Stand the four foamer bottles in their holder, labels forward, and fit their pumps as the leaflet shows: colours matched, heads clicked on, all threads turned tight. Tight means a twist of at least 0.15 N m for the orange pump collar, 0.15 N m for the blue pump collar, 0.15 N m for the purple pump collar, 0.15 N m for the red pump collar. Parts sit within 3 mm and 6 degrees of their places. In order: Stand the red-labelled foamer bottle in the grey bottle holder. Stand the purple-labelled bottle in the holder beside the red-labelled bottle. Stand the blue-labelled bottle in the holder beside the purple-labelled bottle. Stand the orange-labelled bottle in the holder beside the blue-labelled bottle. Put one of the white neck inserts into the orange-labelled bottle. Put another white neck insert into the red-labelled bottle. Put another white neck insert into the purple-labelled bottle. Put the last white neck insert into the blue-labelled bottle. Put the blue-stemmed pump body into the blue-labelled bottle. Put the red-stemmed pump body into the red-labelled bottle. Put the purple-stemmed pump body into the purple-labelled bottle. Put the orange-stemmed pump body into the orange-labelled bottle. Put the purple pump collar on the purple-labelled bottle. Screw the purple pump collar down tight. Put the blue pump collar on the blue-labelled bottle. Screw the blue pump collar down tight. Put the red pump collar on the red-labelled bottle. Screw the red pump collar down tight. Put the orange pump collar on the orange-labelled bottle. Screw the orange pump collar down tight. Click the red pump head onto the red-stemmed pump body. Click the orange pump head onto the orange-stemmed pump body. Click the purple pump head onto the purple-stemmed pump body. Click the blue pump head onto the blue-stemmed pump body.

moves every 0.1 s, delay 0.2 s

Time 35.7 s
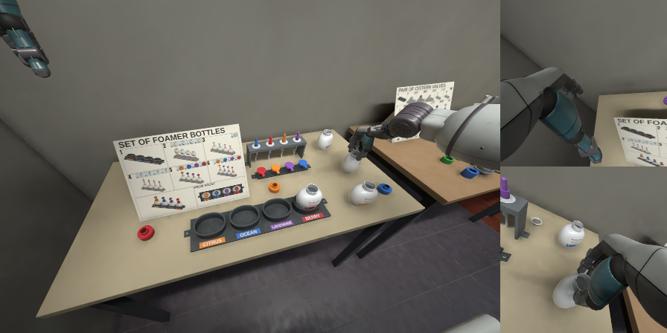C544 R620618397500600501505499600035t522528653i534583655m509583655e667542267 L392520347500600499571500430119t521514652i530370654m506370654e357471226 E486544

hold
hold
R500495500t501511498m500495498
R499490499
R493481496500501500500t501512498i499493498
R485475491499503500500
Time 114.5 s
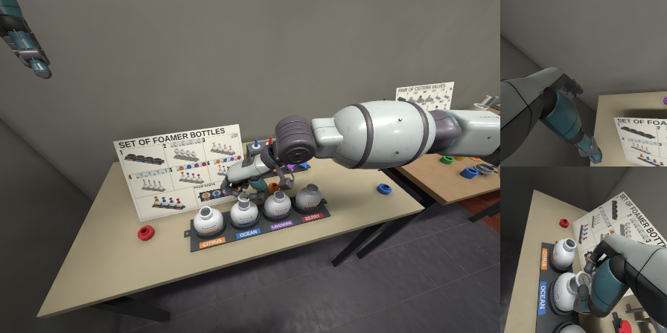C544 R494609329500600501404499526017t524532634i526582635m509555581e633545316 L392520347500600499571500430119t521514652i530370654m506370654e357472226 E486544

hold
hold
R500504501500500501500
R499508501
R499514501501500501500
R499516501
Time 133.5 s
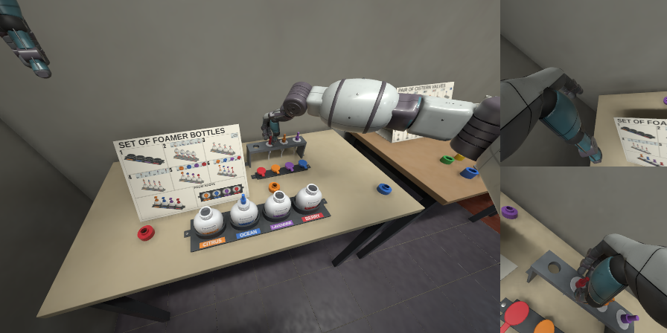C544 R524611413500600500461499592026t522534653i534580654m509581654e627546321 L392520347500600499571500430119t521514652i530370654m506370654e357471226 E486544

Ri500499500m500499500
R500501500t500505499i500498499m500499499
Rt500502500i500498500m500497500
Rt500504500i500496500m500496500
Rt500498501m500496501
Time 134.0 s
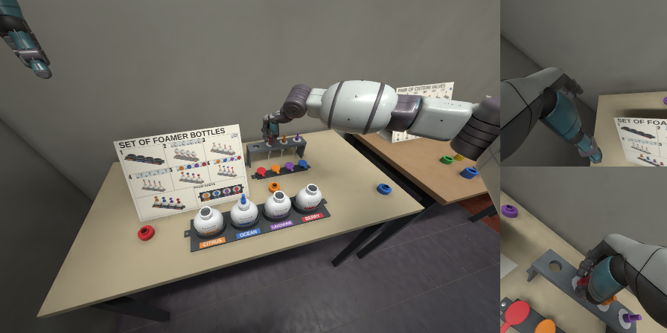C544 R524612413500600501461499592016t522540653i534576654m509576654e627546321 L392520347500600499571500430119t521514652i530370654m506370654e357472226 E486544

Ri500496500m500498500
Ri500496500m500501500
Ri500496500
Rt500503499i500501500m500499500
Rt500507498i499499499m500496499
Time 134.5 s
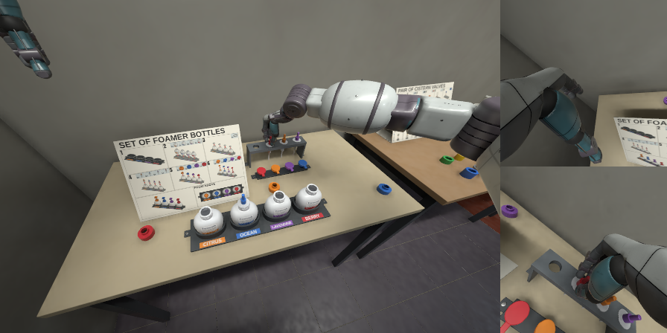C544 R524612413500600501461499592012t522540654i534571655m509572655e627546321 L392520347500600499571500430119t521514652i530370654m506370654e357472226 E486544

hold
hold
Rt500506499i500497499
Rt500507499m499497499
hold
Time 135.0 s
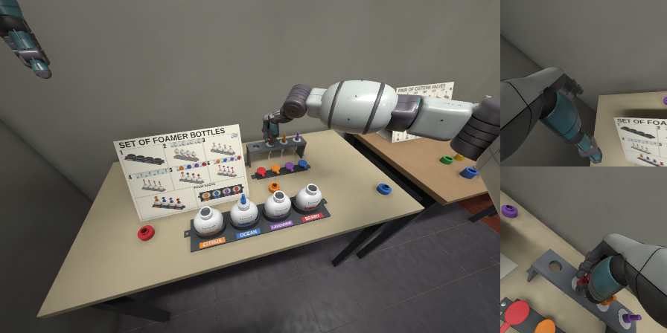C544 R524612413500600501461499592010t522541653i533571654m509572654e627546321 L392520347500600499571500430119t521514652i530370654m506370654e357472226 E486544

hold
Rt501506498
R500497500
R500493500i499496499
R500484500
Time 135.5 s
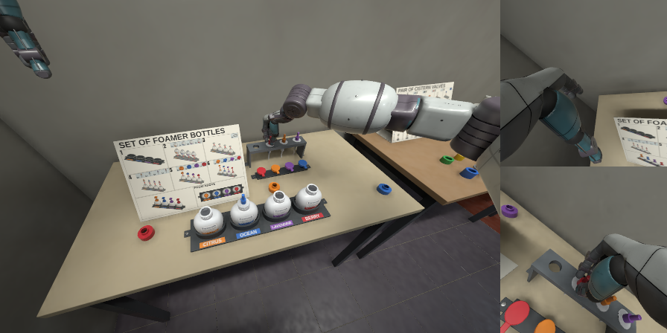C544 R524612413500600501461499592009t521543653i534571654m509571654e627546321 L392520347500600499571500430119t521514652i530370654m506370654e357472226 E486544

R500474500
R500463500t501507498
R500455500m500497498e502481499
R501454498e501480499
R502455494500498500500e503482497
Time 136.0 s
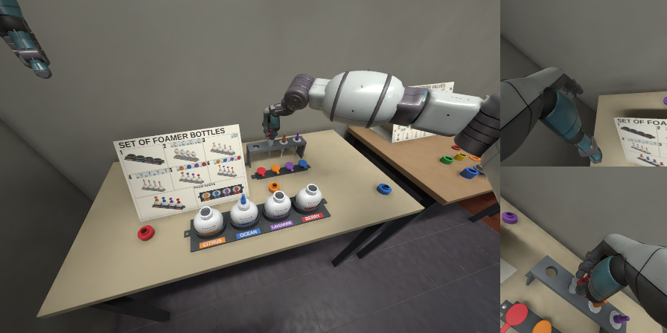C544 R524602413499600501461499592008t522543653i534571654m509571654e627543321 L392520347500600499571500430119t521514652i530370654m506370654e357472226 E486544

R506462486500495500500i499495498m500497499
R513474475500492500500
R518483464500489500500t501508498
R523490454499486500500
R525495448499484500500e536499463
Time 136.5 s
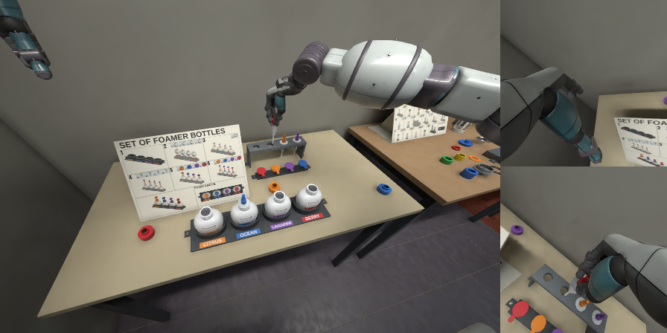C544 R526582408499600501455498589008t522543653i534571654m509571654e632536317 L392520347500600499571500430119t521514652i530370654m506370654e357472226 E486544

R526497445499483500500
R525497445499482500500
R526498445499482500500
R525497446499483500500
R526498446498483500500
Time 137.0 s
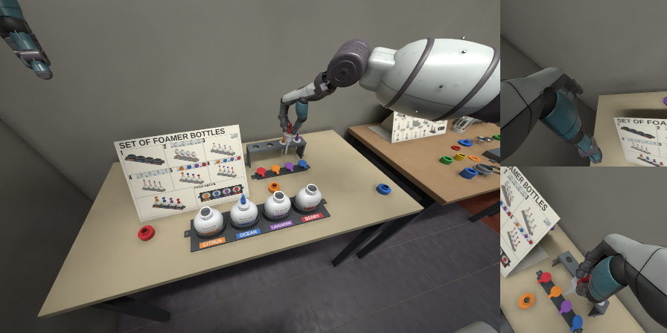C544 R538579382500600502433498574008t522543653i534571654m509571654e650537298 L392520347500600499571500430119t521514652i530370654m506370654e357472226 E486544

R525498447498483500500
R524499449498483500500
R521502455499485500500
R517508464498489500500
R511510477498493500500
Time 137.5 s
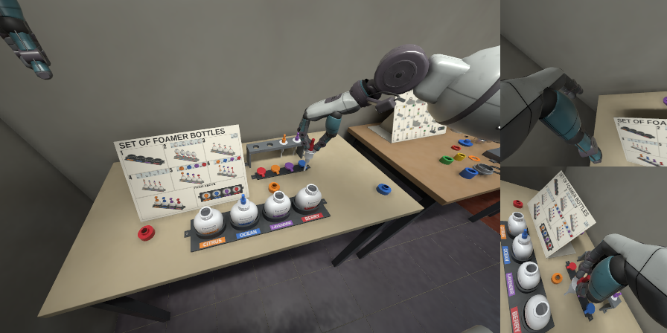C544 R550578355500600503414498551008t522543653i534571654m509571654e663539275 L392520347500600499571500430119t521514652i530370654m506370654e356472226 E486544

R505510489
R502508497499498499500
hold
hold
R500500500
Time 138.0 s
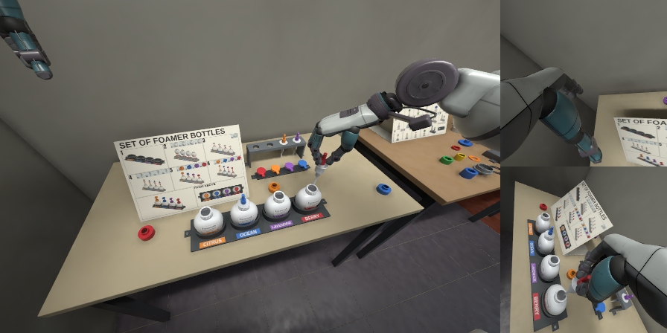C544 R555582345500600502409499541008t522543653i534571654m509571654e667539265 L392520347500600499571500430119t521514652i530370654m506370654e357472226 E486544

hold
R500501500
R500505500
R500510500499500501500
R500519500
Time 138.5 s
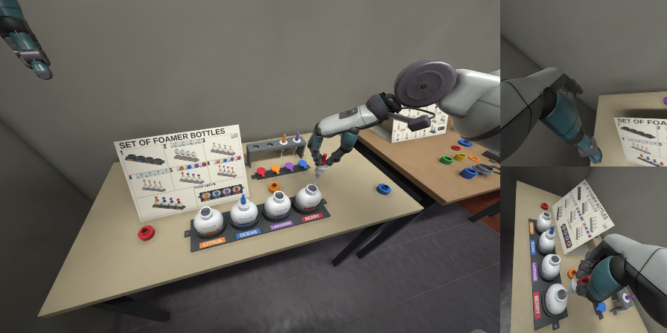C544 R555582345500600502409500540008t522543653i534571654m509571654e667540265 L392520347500600499571500430119t521514652i530370654m506370654e357472226 E486544

R501527500498500501500
R501532500498500501500
R500532500
R500529500
R500526499
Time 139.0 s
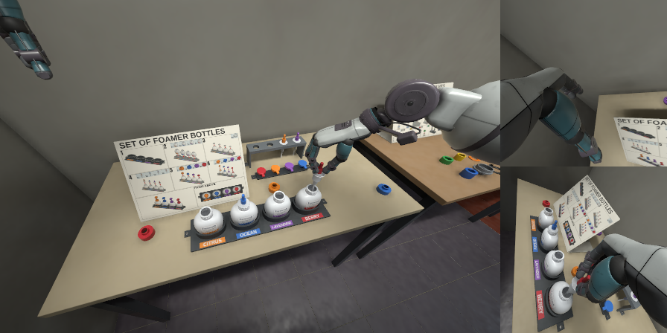C544 R556593345499600499409499540008t522543653i534571654m509571654e667541265 L392520347500600499571500430119t521514652i530370654m506370654e357472226 E486544

R500522500500500500500
R500519499
R500516500
R500514500
R499511500
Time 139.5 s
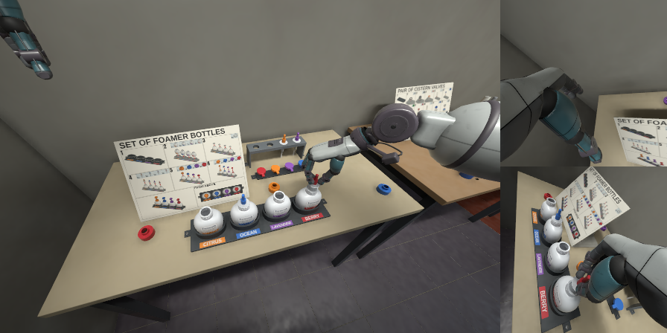C544 R555606345499600499409499540008t522543653i534571654m509571654e667542266 L392520347500600499571500430119t521514652i530370654m506370654e357472226 E486544

R500507500
R500503500
hold
hold
Rt500504499i499497499m500498499
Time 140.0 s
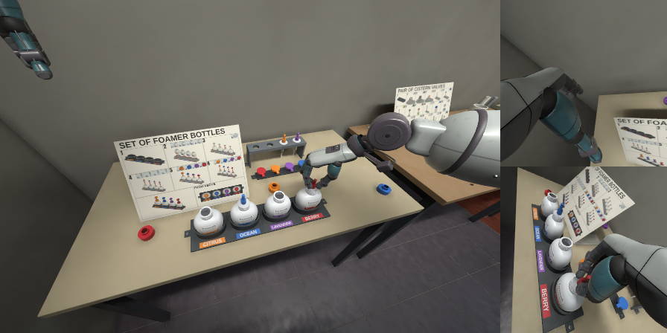C544 R555610345499600499409499541008t522543653i534571654m509571654e667542266 L392520347500600499571500430119t521514652i530370654m506370654e357472226 E486544

R500499500t500501500i500500501m500500501
Rt500499500i500501500m500501500
Rm500501500
Rt500499499i500501499m500501499
R500499500t500501500i500499500m500499500
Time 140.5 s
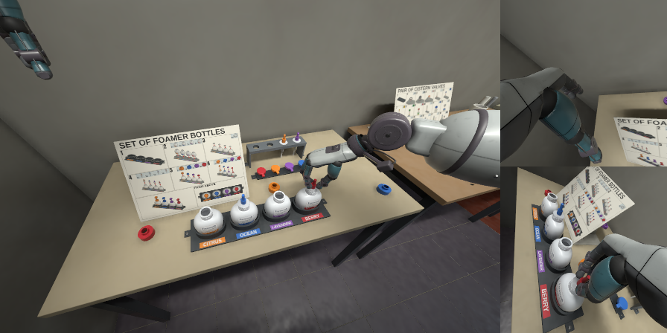C544 R555610345499600499409499541011t521541653i534572655m509572655e667542266 L392520347500600499571500430119t521514652i530370654m506370654e357472226 E486544

R500495500t500498500i500503500m500503500
R500490500t500494500i500507500m500508500
R500481501500501500500t500490500i500513500m500514500
R500474504500502500500t500489500i500513500m500513500
R500473513500504500500t500489500i500511500m500511500
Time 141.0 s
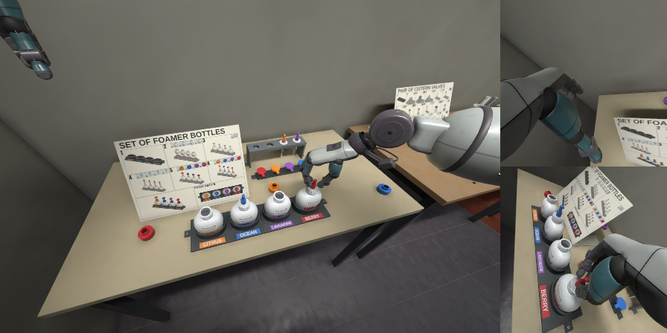C544 R555607345499600499409499541019t521537653i534577654m509577654e667542266 L392520347500600499571500430119t521514652i530370654m506370654e357472226 E486544

R501476525500508500500i500507500m500507500
R501485538500512500500
R501492548500516500500
R501498553500518499500
R501499556501519499500
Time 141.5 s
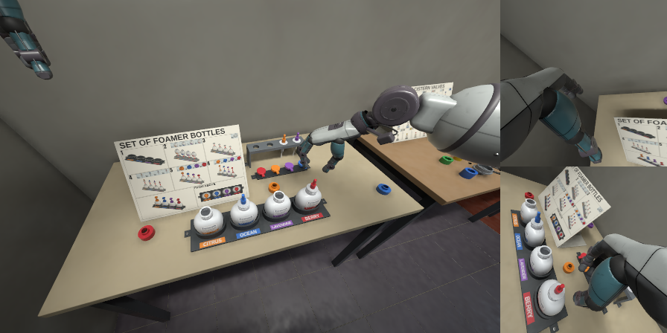C544 R556596356498600499415499552046t521525653i534591654m509591654e666542270 L392520347499600499571500430119t521514652i530370654m506370654e357472226 E486544

R501499556501519499500e484501532
R501499556502519499500e483501531
R501498556502519499500e481500532
R501500556502519499500e479501533
R501500557502518499500
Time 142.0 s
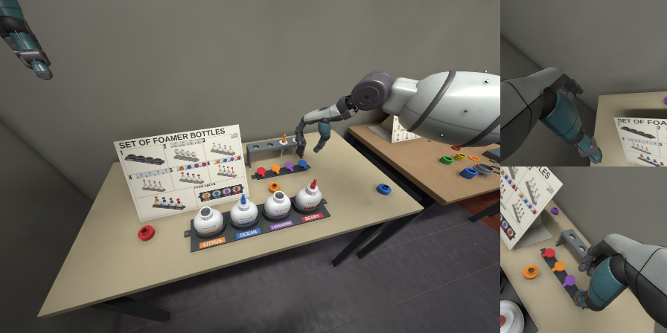C544 R557595384498600499436500577046t521525653i534591654m509592654e658543285 L392521347499600499571500430119t521514652i530370654m506370654e357472226 E486544

R500500556502518499500
R501501554502518499500
R501504550502517499500
R501509540502514499500e479501524
R500513528502510499500
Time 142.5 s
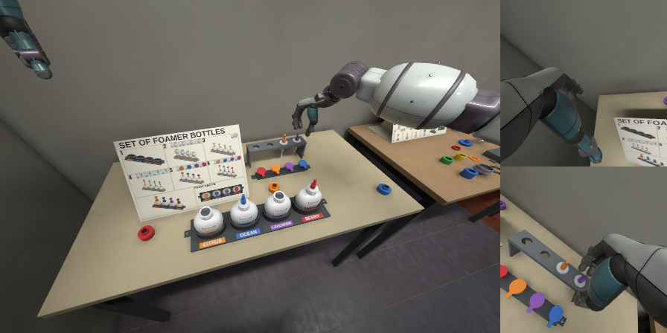C544 R557595411498600499463500593046t521525653i534591654m509592654e647544302 L392520347499600499571500430119t521514652i530370654m506370654e357472226 E486544

R500513515
R501511506501502499500
R501507501
hold
hold
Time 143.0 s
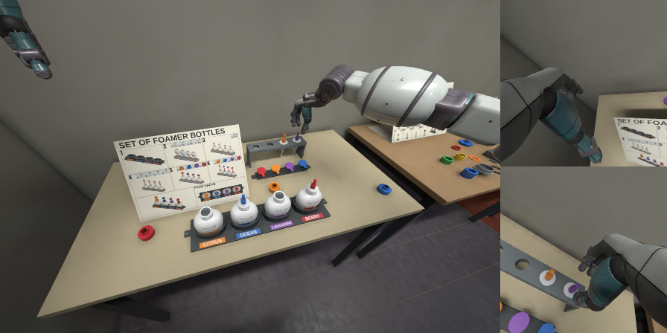C544 R558600422499600500475500597046t521525653i534591654m509592654e640545309 L392520347500600499571500430119t521514652i530370654m506370654e357472226 E486544

hold
R500504500t500504500i500497500m500497500
R500509500t500506500i500494500m500493500
R500517500m500490500
R500521500t500504500i500496500m500495500
R500523500t500503500i500496500m500496500
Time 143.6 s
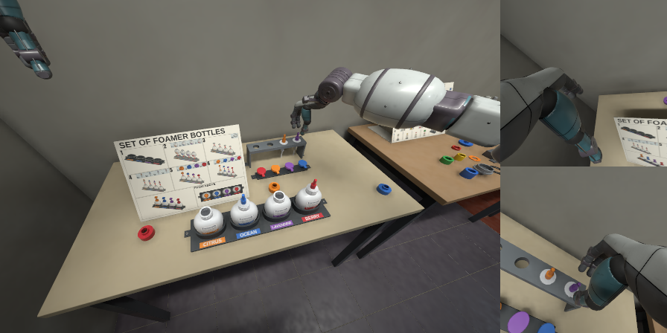C544 R558602422500600501475499597040t521528653i534588654m509589654e640546309 L392520347500600499571500430119t521514652i530370654m506370654e357472226 E486544

R500519500t500504500i500494500m500497500
R500513500t500507500i500492500m500495500
R500508499t500509500i500495500m500495500
R500504499t500504500i500495500m500495500
Rt500503500
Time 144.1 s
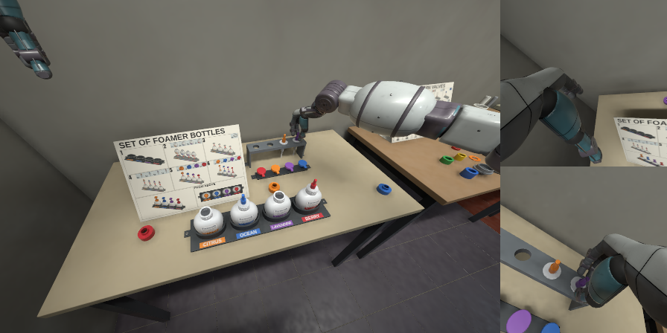C544 R558611422500600500475499597025t522534653i534580654m509580654e640550309 L392520347500600499571500430119t521514652i530370654m506370654e357472226 E486544

Ri499498500m500499500
Rt500505499i499497499m500498499
Rt500502500i500497500m500497500
Rt500504500i500496500m500496500
Rt500498501m500496501
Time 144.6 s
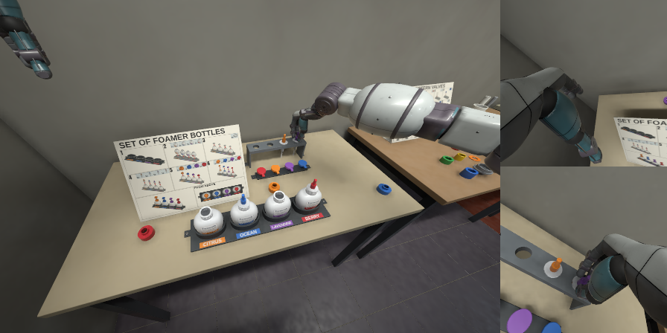C544 R558612422500600501475499597014t522541653i533575654m509575654e640550309 L392520347500600499571500430119t521514652i530370654m506370654e357472226 E486544

Rt500498500m500501500
Rt500504499i500499500m500499499
Rt501509497i500499499m500498498
Ri499497499
Rt500505499
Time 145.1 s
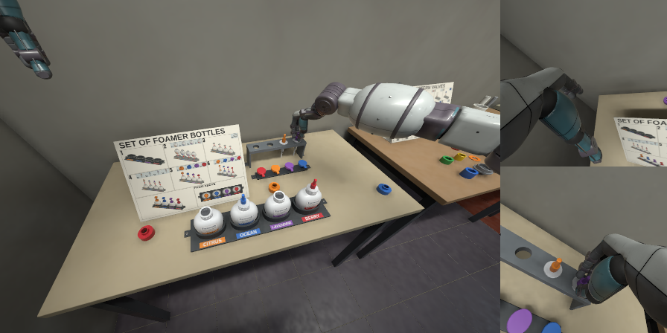C544 R558612422500600501475499597012t521540653i534571655m509573654e640550309 L392520347500600499571500430119t521514652i530370654m506370654e357472226 E486544

Rm500497499
hold
Rt501505499i500497499
hold
hold
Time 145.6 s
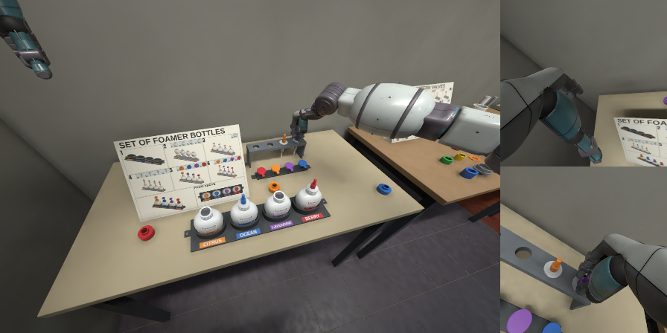C544 R558612422500600501475499597009t521542653i533571654m509572654e640550309 L392520347500600499571500430119t521514652i530370654m506370654e357472226 E486544

R500495501
R500489501
R500479500t500506498i499497499m500497499e501490500
R500471499
R500461500t500507498
R500457500
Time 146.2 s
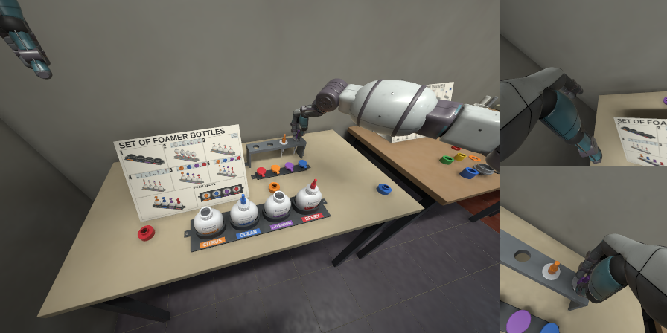C544 R558608422500600501475499597009t522543653i534571654m509572654e640548309 L392520347500600499571500430119t521514652i530370654m506370654e357472226 E486544

R499455498500499500500m499496499
R497459494500498500500e502486498
R494466485500494500500
R490475475500490500500
R486486462499485500500t501507498i500496498
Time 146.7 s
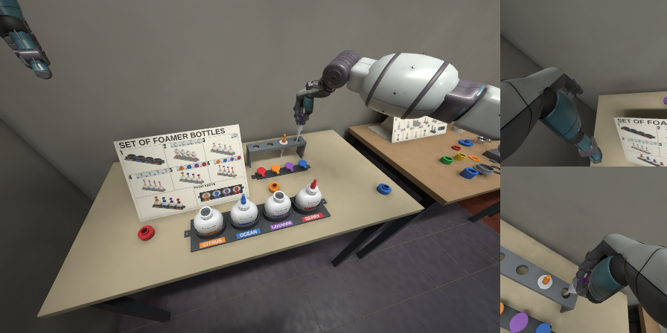C544 R557588421499600501474499596009t521543653i533571654m509572654e641542309 L392520347500600499571500430119t521514652i530370654m506370654e357472226 E486544

R484492454499481500500t501508498m500496498
R481497449499479500500
R481498447499479500500i499496499e515499482
R480498447499479501500e514496482
R480498447499478501500
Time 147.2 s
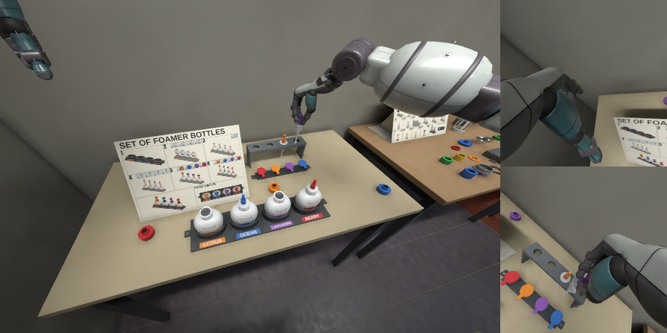C544 R550580402500600502449499586008t521543653i534570654m508572654e647541302 L392521347500600499571500430119t521514652i530370654m506370654e357472226 E486544

R480498447499478501500
R480500446499478500500
R481498448499479500500
R480498447498479500500
R480498447498478500500
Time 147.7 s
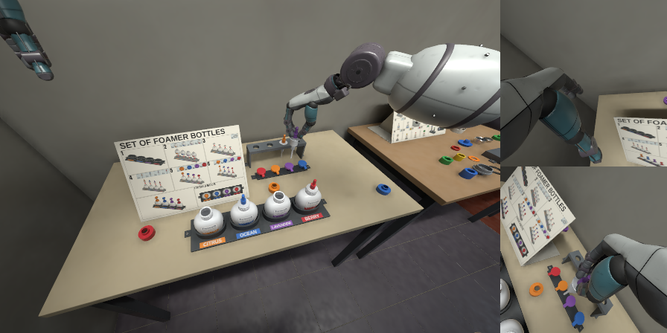C544 R540580375500600503421498562008t521543653i534570654m509572654e653541294 L392521347500600499571500430119t521514652i530370654m506370654e357472226 E486544

R480498447498478501500
R481500449499479501500e501499498
R482502452499481500500e499498501
R485505461499484500500e499500502
R488508472498488500500e499501503
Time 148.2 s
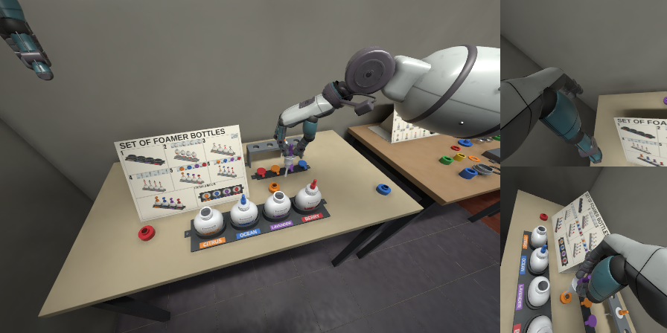C544 R530579349499600502404499529008t521543653i534570654m509572654e655541291 L392521347500600499571500430119t521514652i530370654m506370654e357472226 E486544

R493511484498493501500
R497509493
R500506498
hold
hold
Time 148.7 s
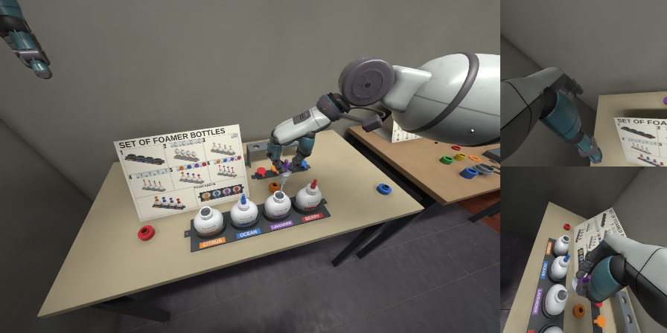C544 R525582336499600501401499512008t521543653i534570654m509572654e655541291 L392520347500600499571500430119t521514652i530370654m506370654e357472226 E486544

hold
R500505500
R500511500
R500520500501500500500
R499527500
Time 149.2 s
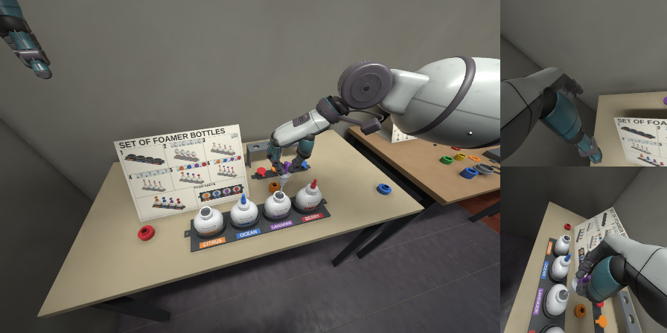C544 R525584336499600501401499512008t521543653i534570654m509572654e655541291 L392520347500600499571500430119t521514652i530370654m506370654e357472226 E486544

R499531500
R499531500501500501500
R500529500
R501526500
R500522500
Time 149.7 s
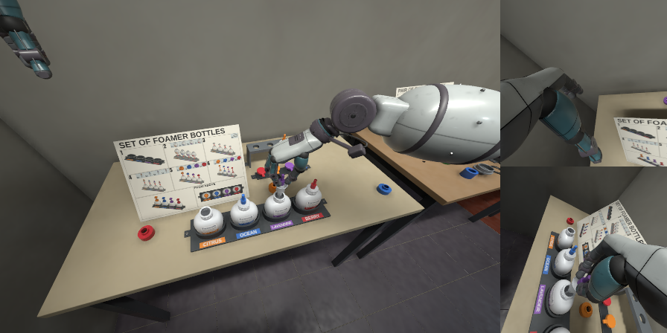C544 R525597336498600502401498512008t521543653i534570654m509572654e655545291 L392520347500600499571500430119t521514652i530370654m506370654e357472226 E486544

R500519499
R500516500
R500514500e499499501
R500511500e499499501
R500507500
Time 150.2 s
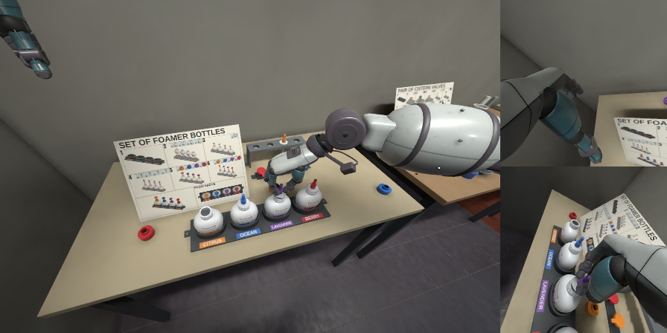C544 R525608336498600502401498512008t521543653i534570654m509572654e655548290 L392520347500600499571500430119t521514652i530370654m506370654e357472226 E486544

hold
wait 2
Rt501506498i499497499
R500499500t500502500i500499500m500499500
Rt500499500i500501500m500501500
hold
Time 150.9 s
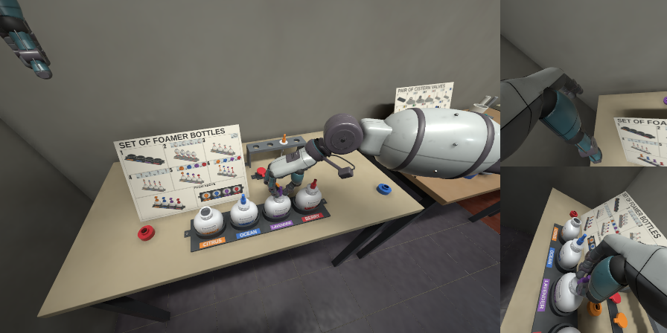C544 R525610336498600503401498512008t521543653i534570654m509572654e655548290 L392520347500600499571500430119t521514652i530370654m506370654e357472226 E486544

Rt500499500i500501500m500501500
R500499500t500501500i500499500m500499500
R500495500t500499500i500501500m500501500
R500490500t500495500i500506500m500506500
R500480502t500490500i500513500m500512500
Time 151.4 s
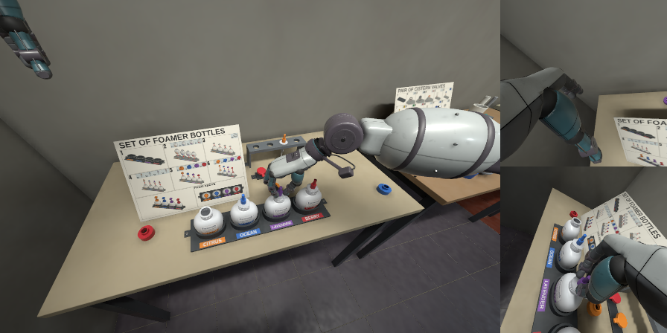C544 R525610336498600503401498512011t521541653i534572654m509573654e655548290 L392520347500600499571500430119t521514652i530370654m506370654e357472226 E486544

R501473506500502500500t500488500i500514500m500513500
R503472516500507500500t500489500i500513500m500511500
R505477527499511500500t500492500i500508500m500508500
R507485540499517500500
R509493550499521500500
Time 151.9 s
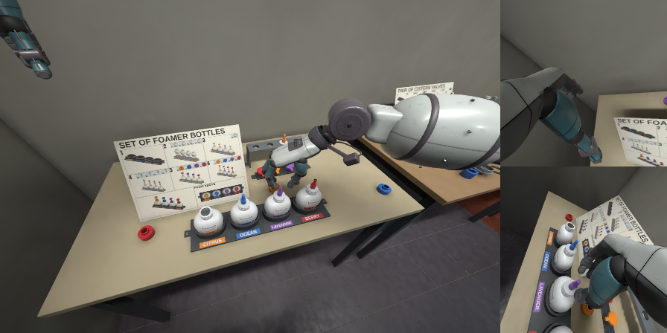C544 R525600339498600503401498516037t521529653i534586654m509587654e655546290 L392520347500600499571500430119t521514652i530370654m506370654e357472226 E486544

R510498556500524500500e492497511
R511499558500524500500e492497512
R511498558501525499500e489498515
R511499558501525499500e487501517
R511499558501525500500e487500517
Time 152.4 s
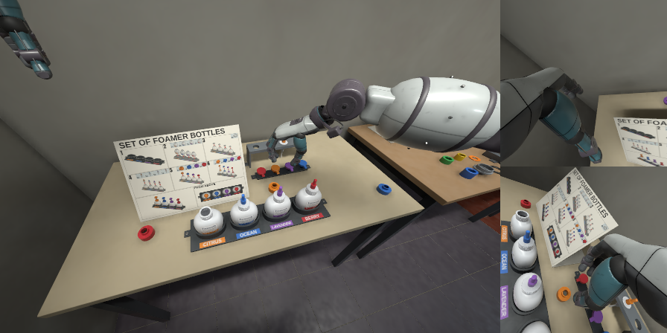C544 R530595363498600501413498549046t521525653i534591654m509591654e652544295 L392520347499600499571500430119t521514652i530370654m506370654e357472226 E486544

R511500558501524500500e485500519
R511499559501525499500
R510499558501525499500
R510501556501524499500
R509504552501522499500e477501523
